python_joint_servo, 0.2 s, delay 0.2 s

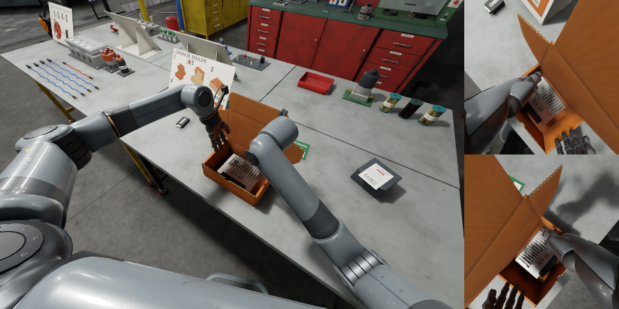R joints 24 12 -40 112 22 -98 168, 536 34 187, 44 71 -55, -11 -56 -82, 28, tips 57 103 74, 33 142 97, 6 153 101, -22 143 98. L joints 51 55 -55 81 -88 71 -86, 565 86 189, -23 -80 -55, -37 -45 81, 28, tips 58 -103 74, 33 -143 97, 6 -152 102, -22 -143 98. Torso joints 797. Base. Camera 124 15 686, 61 12 -78, 19 -98 0
right.servo_j([0.421, 0.210, -0.691, 1.953, 0.383, -1.716, 2.939])
right.gripper.move(0.028)
right.move_thumb(0.057, 0.103, 0.074)
right.move_index(0.033, 0.142, 0.097)
right.move_middle(0.006, 0.153, 0.101)
right.move_ring(-0.022, 0.143, 0.098)
left.servo_j([0.899, 0.955, -0.958, 1.421, -1.544, 1.238, -1.504])
left.gripper.move(0.028)
left.move_thumb(0.058, -0.103, 0.074)
left.move_index(0.033, -0.143, 0.097)
left.move_middle(0.006, -0.152, 0.102)
left.move_ring(-0.022, -0.143, 0.098)
torso.move(0.797)
base.move(0.000, 0.000, 0.000)

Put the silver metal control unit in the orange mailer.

right.servo_j([0.440, 0.200, -0.673, 1.970, 0.395, -1.755, 2.940])
right.move_index(0.033, 0.143, 0.097)
right.move_middle(0.006, 0.152, 0.101)
right.move_ring(-0.022, 0.144, 0.098)
left.servo_j([0.915, 0.967, -0.947, 1.433, -1.529, 1.263, -1.497])
left.move_index(0.034, -0.143, 0.097)
left.move_middle(0.006, -0.153, 0.102)
left.move_ring(-0.022, -0.144, 0.097)
